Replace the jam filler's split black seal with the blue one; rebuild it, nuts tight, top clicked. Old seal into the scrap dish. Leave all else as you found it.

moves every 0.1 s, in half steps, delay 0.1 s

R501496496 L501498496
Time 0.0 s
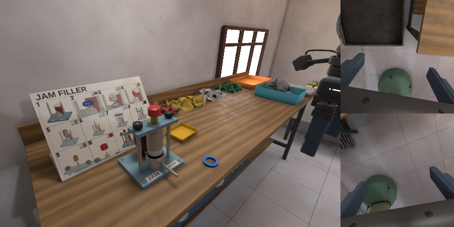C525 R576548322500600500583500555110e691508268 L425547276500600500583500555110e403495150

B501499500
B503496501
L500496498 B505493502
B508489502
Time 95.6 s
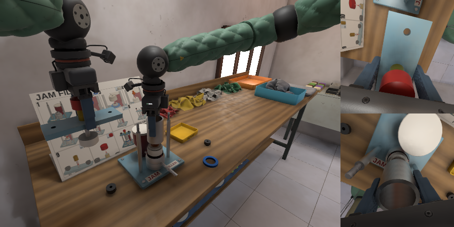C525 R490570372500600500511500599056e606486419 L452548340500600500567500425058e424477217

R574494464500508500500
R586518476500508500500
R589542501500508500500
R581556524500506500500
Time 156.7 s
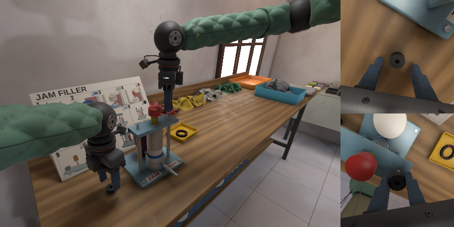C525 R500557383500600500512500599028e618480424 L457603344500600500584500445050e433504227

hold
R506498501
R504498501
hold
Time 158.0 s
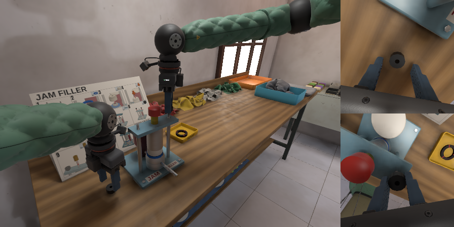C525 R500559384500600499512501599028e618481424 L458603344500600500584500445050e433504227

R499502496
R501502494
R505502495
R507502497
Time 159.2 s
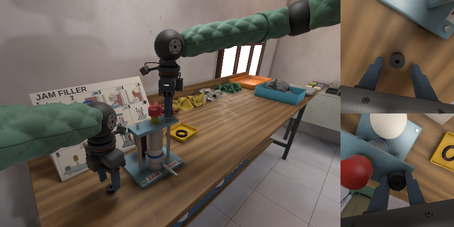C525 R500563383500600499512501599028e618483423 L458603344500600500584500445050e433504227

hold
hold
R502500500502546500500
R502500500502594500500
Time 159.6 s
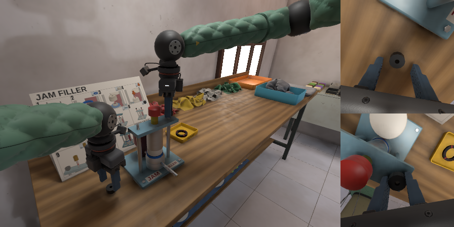C525 R500563383500600500514500599028e618484423 L458603344500600500584500445050e433504227

R502500500500616500500
R502500500500620500500
R502500500502622500500
R502500500502620500500
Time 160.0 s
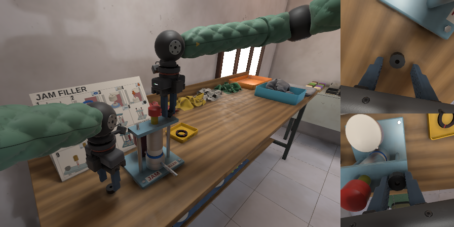C525 R500563384500600500582500558028e620490422 L458603344500600500584500445050e433504227

R502500500500618500500
R502500500500620500500
R502500500500618500500
R502500500500618500500
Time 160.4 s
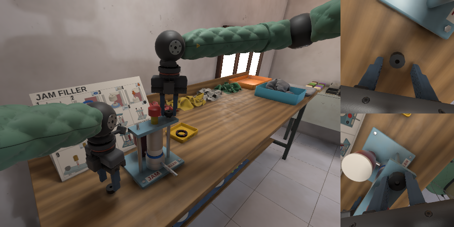C525 R501563384500600500598500478028e622496420 L458603344500600500584500445050e433504227

R502500500500622500500
R502500500500620500500
R502500500500620500500
R502500500500620500500
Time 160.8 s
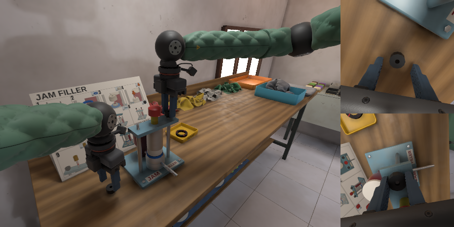C525 R501563384500600500548500412028e623503417 L458603344500600500584500445050e433504227

R502500500500618500500
R502500500500618500500
R502500500500620500500
R502500500500622500500
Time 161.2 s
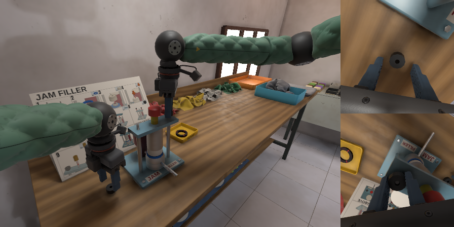C525 R501563383500600500467500406028e623511414 L458603344500600500584500445050e433504227

R502500500500620500500
R502500498500622500500
R502500500500620500500
R502500500500620500500
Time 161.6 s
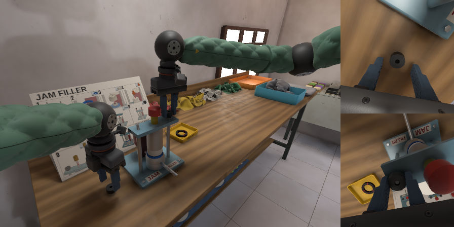C525 R501563383500600500407500463028e624520409 L458603344500600500584500445050e433504227

R502500500500618500500
R502500500500618500500
R502500500500622502500
R502500500500612502500
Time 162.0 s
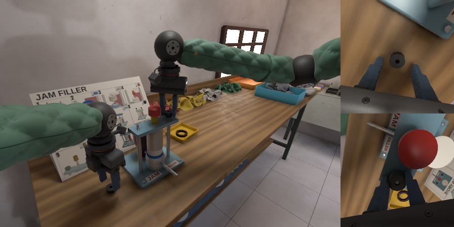C525 R500563383500600500410500544028e624531402 L458603344500600500584500445050e433504227

R502500500500572500500
R502500500500530500511
hold
hold
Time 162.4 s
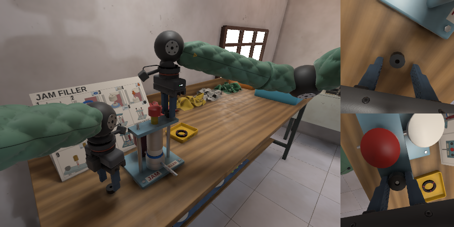C525 R500563383500600500437500578028e623535398 L458603344500600500584500445050e433504228

hold
R502498498500492502500
R504496499500452502500
R504496501500406500500
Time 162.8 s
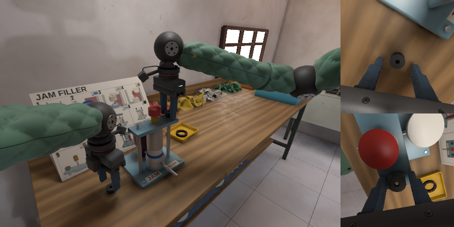C525 R500564383500600500433500575039e623534400 L457603344500600500584500445050e433504227

R504494503500382500500
R502498500500378500500
R502498498500380500500
R504496499500378500500
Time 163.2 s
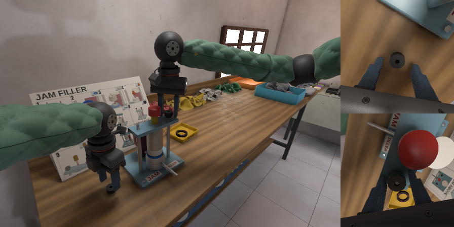C525 R500564383500600500400500502039e624522408 L458603344500600500584500445050e433504227

R502496498498378500500
R504496501498378500500
R504496501500378500500
R502496500500378502500
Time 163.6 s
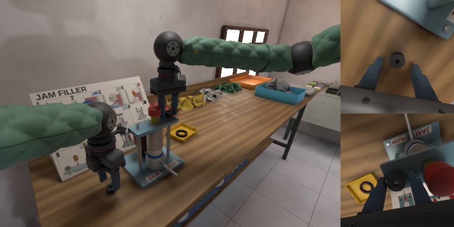C525 R500563384501600500434501425039e623512413 L457603344500600500584500445050e433504227

R502498498500378500500
R502496500500382500500
R502496500498384500500
R504496501498384500500
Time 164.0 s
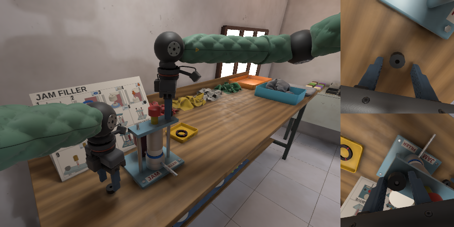C525 R500563383500600501513501401039e622504417 L458603344500600500584500445050e433504227

R504498499500382500500
R504496499500384500500
R502496498500384500500
R502496500498384500500
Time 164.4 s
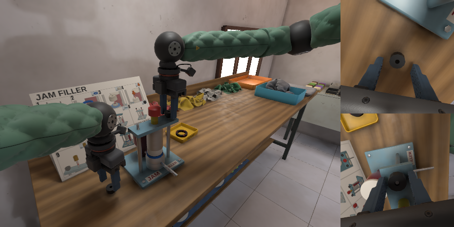C525 R500563383500600501582500443039e621496420 L458603344500600500584500445050e433504227

R502498498498384500500
R502496500500382500500
R502498498500382500500
R502496500500382500500
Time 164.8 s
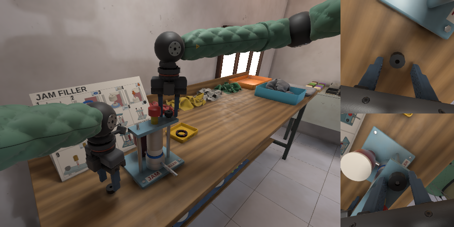C525 R500563384500600500598500522039e620490421 L458603344500600500584500445050e433504227

R502496498498382500500
R504496499498386500500
R504498499500400500500
R502496500500444502500
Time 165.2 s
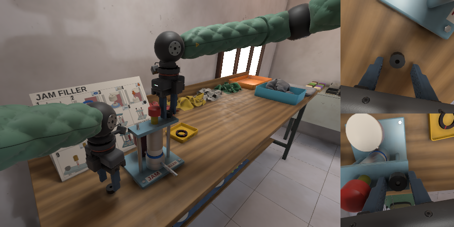C525 R500563383500600500550500587039e619484423 L458603344500600500584500445050e433504227

hold
R504498501500498500500
hold
R502498498500502500461
hold
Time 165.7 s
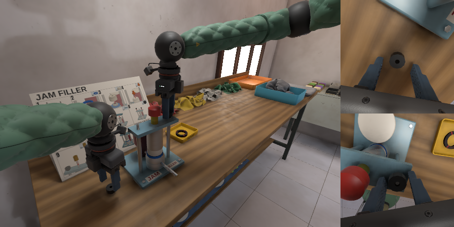C525 R500563384500600500536500593039e619484423 L458603344500600500584500445050e433504227

R502498498500500500500
hold
hold
hold
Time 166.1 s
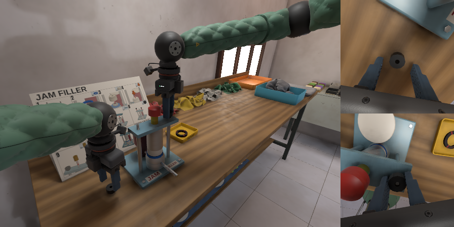C525 R500563384500600500536500593028e619484423 L458603344500600500584500445050e433504227

R504498499500518500500
R504498499500560500500
R502498498500596500500
R502498498500614500500
R502498498500616500500
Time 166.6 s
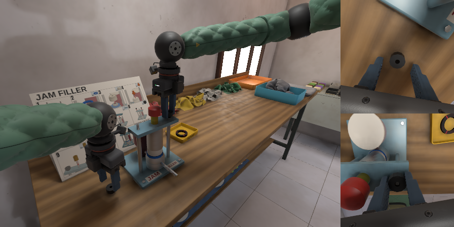C525 R500563384500600500575500567028e620488422 L458603344500600500584500445050e433504227

R502498498500616500500
R502498498500620500500
R502498498500618500500
R500498498500616500500
